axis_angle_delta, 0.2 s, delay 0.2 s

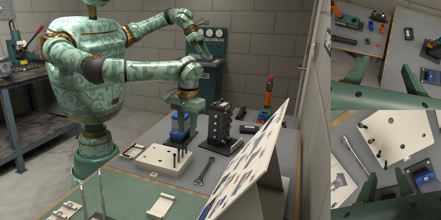R 616 -226 118, 0 0 -100, -96 27 0, 37. L 518 259 296, 58 -1 -82, 0 -100 1, 67. Base. Camera 908 -999 506, -41 84 -35, 90 43 0

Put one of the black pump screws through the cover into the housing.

right position: 0.0 0.0 -1.3; rotation: -0.30 -0.33 0.89 0.2; gripper: 2.7
left position: 0.0 0.0 0.0
base: 0.0 0.0 0.0
